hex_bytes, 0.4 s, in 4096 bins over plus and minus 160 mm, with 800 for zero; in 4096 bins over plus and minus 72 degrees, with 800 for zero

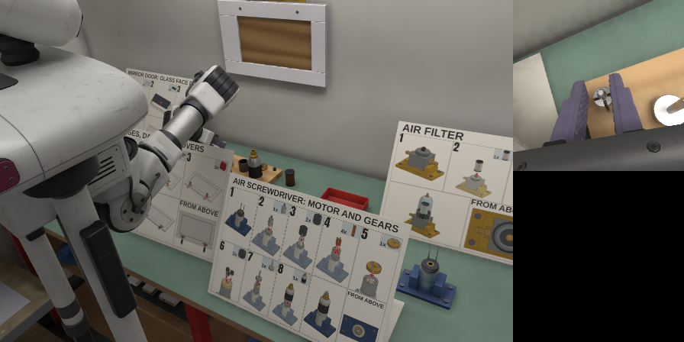R -196 743 1333, 51 68 52, 71 0 -70, 22. Base. Camera 1638, -5 55 84, 100 9 0

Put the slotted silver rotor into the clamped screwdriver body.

800800800800800800FFF800800800
